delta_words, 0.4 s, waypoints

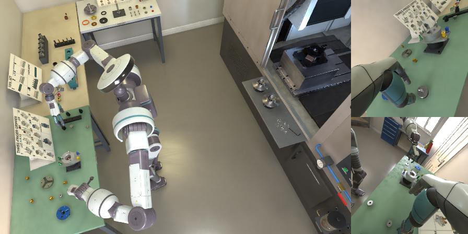R -947 1613 1040, 0 100 0, 20 0 -98, 106, tips 21 -7 154, 29 117 157, 6 122 155. L -737 1732 490, -1 100 0, 97 1 -24, 17, tips 22 -32 153, 23 -84 155, 9 -54 93. Base. Camera 1805, -4 84 53, 100 5 0

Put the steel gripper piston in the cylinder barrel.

R up 1 tipaway 0 open 1t500500500i500505498m500500500 L right 2 down 7 away 8 tipaway 0t500500500i500500500m499500500 B500500500
